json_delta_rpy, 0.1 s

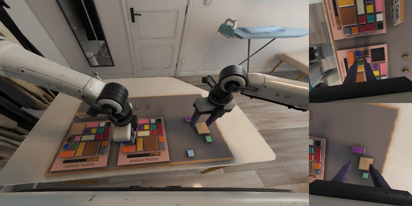R 387 -217 866, 0 1 -100, 10 -99 0, 69. L 321 102 858, 0 0 -100, 100 9 1, 24. Base. Head 0 50. Camera 147 0 1304, 64 0 -76, 0 -100 0

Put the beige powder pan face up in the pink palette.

{"right": {"position": {"x": -0.1, "y": -6.1, "z": -1.3}}, "left": {"position": {"x": -0.2, "y": 0.3, "z": -0.7}, "grip": 0.14}}
